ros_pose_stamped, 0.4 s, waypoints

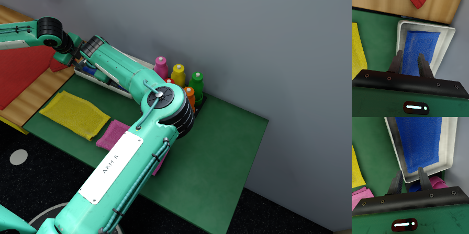R 678 39 96, 31 1 -95, 95 0 31, 35. L 677 212 98, 33 0 -94, 94 0 33, 36. Base. Camera 223 -423 841, 47 21 -86, 47 -88 4
right_pose: {position: {x: 0.6778, y: 0.0387, z: 0.0958}, orientation: {x: 0.699, y: 0.697, z: 0.116, w: 0.108}}
right_gripper: {position: 0.0353}
left_pose: {position: {x: 0.6767, y: 0.2119, z: 0.0981}, orientation: {x: 0.699, y: 0.696, z: 0.117, w: 0.118}}
left_gripper: {position: 0.0356}
base: {forward: 0.0000, left: 0.0000, turn_left: 0.000}

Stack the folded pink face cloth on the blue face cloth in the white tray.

right_pose: {position: {x: 0.6767, y: 0.0390, z: 0.0981}, orientation: {x: 0.699, y: 0.698, z: 0.114, w: 0.106}}
left_pose: {position: {x: 0.6757, y: 0.2118, z: 0.1013}, orientation: {x: 0.699, y: 0.696, z: 0.116, w: 0.117}}
base: {forward: 0.0000, left: -0.0007, turn_left: 0.000}
